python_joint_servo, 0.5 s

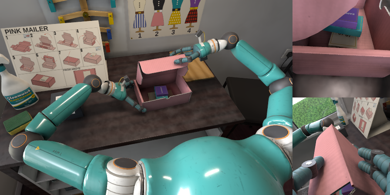R joints 86 68 -30 102 134 -55 69, 516 -49 198, 2 96 -27, 93 -12 -35, 53, tips 0 -36 146, 12 34 147, -12 35 146. L joints 75 81 -40 113 126 -53 43, 483 116 29, 5 -81 -58, -100 -7 0, 126, tips 0 82 140, 12 -86 138, -12 -82 142. Torso joints 369. Base. Camera -67 216 662, 64 -15 -75, -22 -98 1
right.servo_j([1.509, 1.191, -0.530, 1.783, 2.337, -0.965, 1.209])
right.gripper.move(0.053)
right.move_thumb(0.000, -0.036, 0.146)
right.move_index(0.012, 0.034, 0.147)
right.move_middle(-0.012, 0.035, 0.146)
left.servo_j([1.311, 1.416, -0.702, 1.976, 2.191, -0.929, 0.743])
left.gripper.move(0.126)
left.move_thumb(0.000, 0.082, 0.140)
left.move_index(0.012, -0.086, 0.138)
left.move_middle(-0.012, -0.082, 0.142)
torso.move(0.369)
base.move(0.000, 0.000, 0.000)

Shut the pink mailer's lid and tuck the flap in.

right.servo_j([1.358, 1.198, -0.441, 1.927, 2.273, -0.911, 0.906])
right.move_thumb(0.000, -0.036, 0.145)
right.move_index(0.012, 0.035, 0.146)
right.move_middle(-0.012, 0.034, 0.147)
left.servo_j([1.314, 1.415, -0.703, 1.976, 2.192, -0.933, 0.746])
left.move_thumb(0.000, 0.061, 0.147)
left.move_index(0.012, -0.081, 0.141)
left.move_middle(-0.012, -0.049, 0.151)
torso.move(0.368)
